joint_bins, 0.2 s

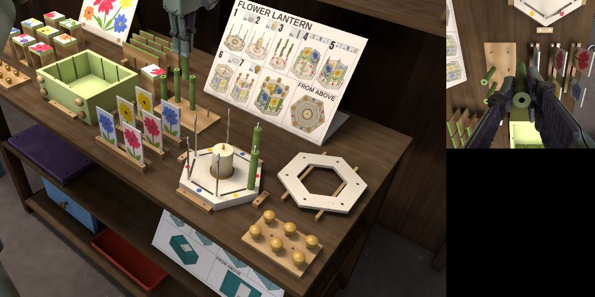R joints -21 112 81 86 69 100 45, 707 -233 266, 1 0 -100, -91 40 0, 15. Torso joints 618. Camera -140 -526 701, 75 17 -64, 25 -97 4

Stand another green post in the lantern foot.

133 132 124 147 121 124 103 1 128
